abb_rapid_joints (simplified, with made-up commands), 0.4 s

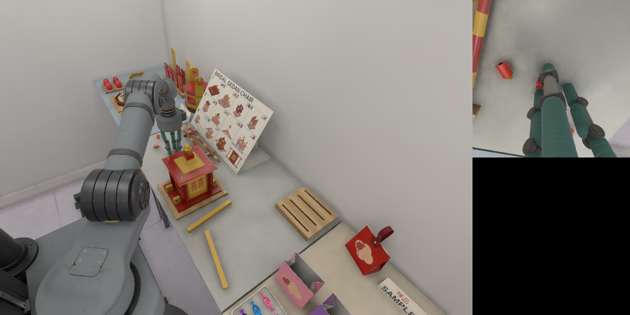R joints -49 -6 72 50 -19 68 63, 443 532 765, 0 0 -100, -44 -90 0, 32. Torso joints 721. Base. Camera 165 -252 1505, 45 56 -70, 80 -59 5
MoveAbsJ [-49.5,-6.3,71.7,50.3,-18.6,68.2,62.8], v10, fine, tool0;
g_MoveTo 31.7;
Set_torso [720.5];
Set_base [0.0,0.0,0.0];

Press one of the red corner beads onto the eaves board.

MoveAbsJ [-49.3,-6.5,71.3,51.5,-18.1,66.9,63.2], v20, fine, tool0;
g_MoveTo 8.6;
Set_base [-0.1,0.1,0.0];
